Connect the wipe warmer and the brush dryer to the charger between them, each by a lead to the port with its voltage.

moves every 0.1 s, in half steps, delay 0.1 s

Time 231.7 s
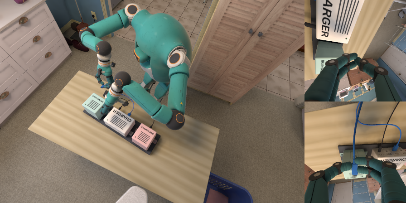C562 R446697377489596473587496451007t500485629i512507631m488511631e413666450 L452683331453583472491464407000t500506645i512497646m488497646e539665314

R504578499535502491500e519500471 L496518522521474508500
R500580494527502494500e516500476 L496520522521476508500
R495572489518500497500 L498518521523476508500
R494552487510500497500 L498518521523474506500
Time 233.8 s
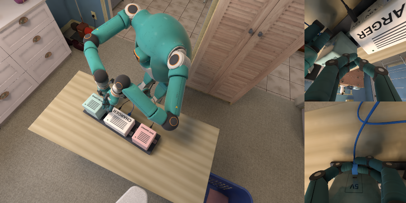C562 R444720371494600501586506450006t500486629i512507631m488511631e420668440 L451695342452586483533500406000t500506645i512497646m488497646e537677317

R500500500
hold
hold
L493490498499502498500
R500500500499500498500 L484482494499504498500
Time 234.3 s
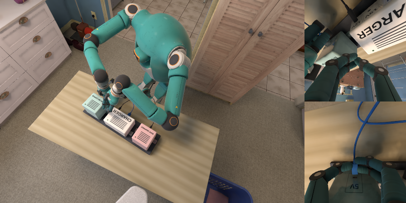C562 R444720371494600500586505450006t500486629i512507631m488511631e420668440 L451695341453587484533500405000t500506645i512497646m488497646e536677317

L466478485499514496500
R498500499 L449478478500524492500
R498498499498500499500 L437484473499530490500
L434496474499534490500
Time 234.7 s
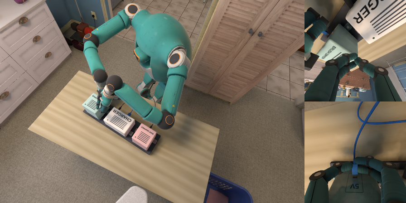C562 R444720371495600499587504450006t500486629i512507631m488511631e420668441 L441690337456589490518498402000t500506645i512497646m488497646e528673318

R500500500499500498500 L432510475500536492500
R499500498499500498500 L434518474498536494500
L438530475498536494500
L443540478498536494500
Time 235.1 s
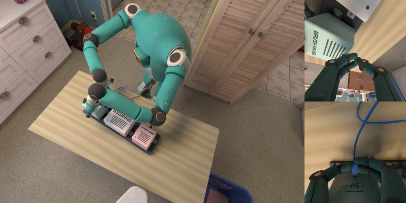C562 R444720371496600499587503450006t500486629i512507631m488511631e420668441 L426694332460592502490498400000t500506645i512497646m488497646e517671321

L449550484501536496500
R499498498 L457558488501536498500
L469564493499536498500
R499500498 L477568499500536500500
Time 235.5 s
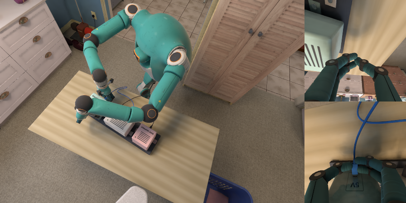C562 R444720370496600499587503450006t500486629i512507631m488511631e420668441 L417706330465593513464499407000t500506645i512497646m488497646e509673326

L487568504502530499500
L494562508502522499500
R498500499 L498548509501512502500
L502532508
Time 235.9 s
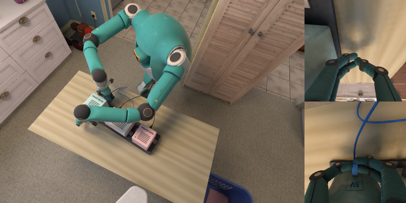C562 R443720370496600499587503450006t500486629i512507631m488511631e420668441 L415719331468593520448500414000t500506645i512497646m488497646e507678329

L503516503
hold
hold
hold
R496500495 L503500503
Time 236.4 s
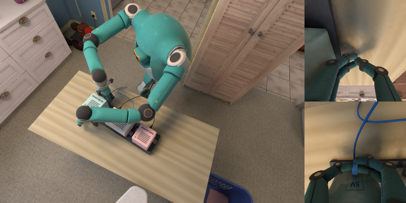C562 R443720370496600499587503450006t500486629i512507631m488511631e420668441 L415721332468593519448500414000t500506645i512497646m488497646e508679329

R495500491 L504500507
R495498489 L505500509
R492498488 L505500509
R492498486 L506502513
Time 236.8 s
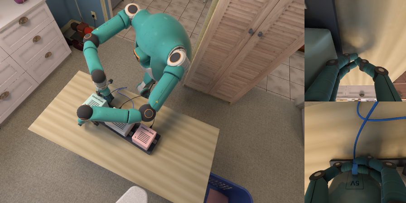C562 R443720369496600499587503450006t500486629i512507631m488511631e421668440 L416721332467593519449500414000t500507645i512499645m488499646e509679328

R492498486 L507502515
R492498486 L508502519500502500500
R492498486 L508502519
L508502519t500497499
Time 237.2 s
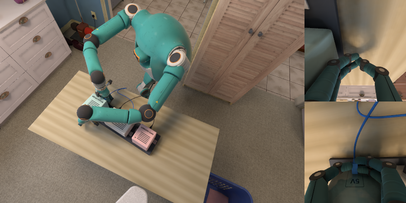C562 R442720368497600500587503450006t500486629i512507631m488511631e421667439 L416721333468593520449501414000t500509645i512502645m488501646e509679328

Li500496501m500497500
R491498490 Lt500497499i500495501m500496500
R491498492
R493498498 L505500515
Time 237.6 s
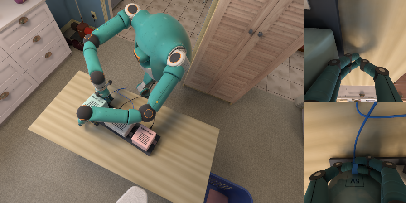C562 R442720367497600499587503450006t500486629i512507631m488511631e421667439 L416721332468593520449501414000t500509646i512502645m488502645e508679329

R496498501 L501500510
R498500507 L499500502
R500500508 L497500497t500497499
R502500508 L497500497t500497499m500499500
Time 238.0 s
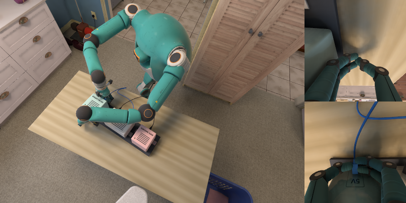C562 R442719368496600498587503450006t500486629i512507631m488512632e421668440 L416722332468593520448501415000t500507645i512498646m488498646e508679329

R502500506
Li500501499
hold
hold
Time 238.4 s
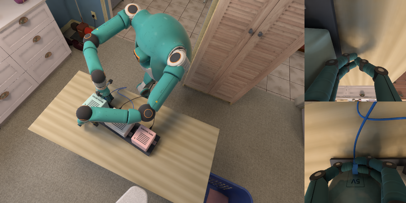C562 R443719369496600499587503450006t500486629i512507631m488512632e421668440 L416722332468593520448500415000t500506645i512497646m488497646e508679329

Li500501500
L499500498
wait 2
R500500500
Lt500498500
hold
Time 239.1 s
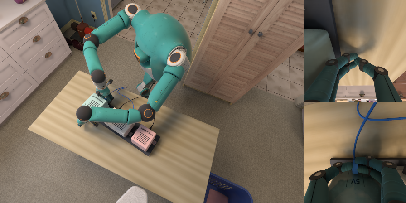C562 R443719369496600499587503450006t500486629i512507631m488511632e421668440 L416721332468593519448500415000t500506645i512497646m488497646e508679329

Lt500498499
Lt500498499
hold
Rt500509495i500492496 L498498501
Rt500504497i500498497m500496496 L496488495t500504500i500496500m500496500
Rt500495500i500510499m500506498 L495476489t500513501i500485501m500485501
Rt500488501i500515500m500512499 L493454483t500519501i500485500m500485500
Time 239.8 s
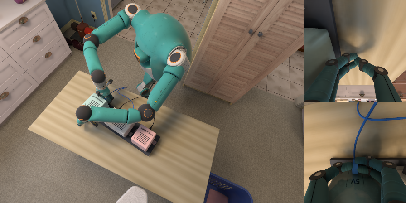C562 R443719369496600499587503450007t500486629i512508630m488512631e421668440 L415720331468593519448500415000t500507645i512496646m488496646e507677329

R501498502t500486501i500515500m500514499 L496434480500498500500t500517500i500481500m500481500
R502488506t500490501i500512501m500511500 L507424483498486499500i500487500m500487500
R503476510m500505500 L520424490498472499500t500505500
R501456518496500501500t500499500 L531428499498466501500
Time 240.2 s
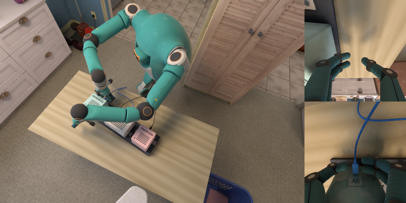C562 R443718370496600499587503450034t500473630i512523630m488525630e420666441 L416706327467593516454499411032t500525645i512477646m488477646e508670326

R498440528493498504500 L540440507498464501500
R490434536484492509500t500501499 L548450515498462501500e541498477
R479436542475490514500 L554456519499462502500
R468442545472488519500 L558462524499462504500
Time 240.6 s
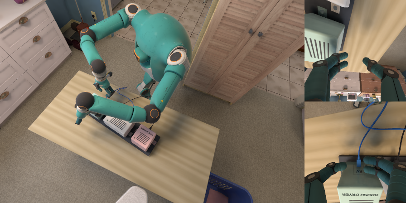C562 R441705376491599489588503453036t500473630i512525631m488526630e412661450 L425693329463593505481497402035t500527646i512475647m488475646e516668321

R460444546471488521500 L560466526500462506500
R455452545472488519500 L563476529500462506500
R451456544472490519500 L564482531500462506500
R450460542477492520500 L564486531500464508500
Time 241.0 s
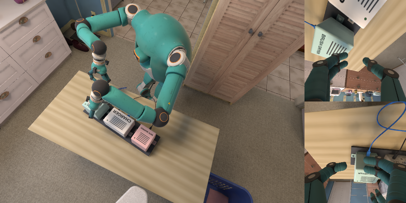C562 R432693385479592467591506460035t500473629i512525631m488526630e404658468 L438686335458590492509496401035t500527646i512475647m488475646e526668317

R451466538480492517500 L564490533503464510500
R462474526488494510500 L564494533503464510500
R474484518 L564498533501466510500e539482490
R486492508 L565504535501470510500e539478490
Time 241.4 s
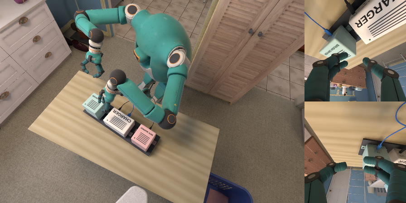C562 R423687392472585455592511463035t500473629i512525631m488526630e402656481 L452685342455587481536498407035t500527646i512475647m488475646e535667315

L563506535503474510500e532490495
L548510527
L530504516
L515504508
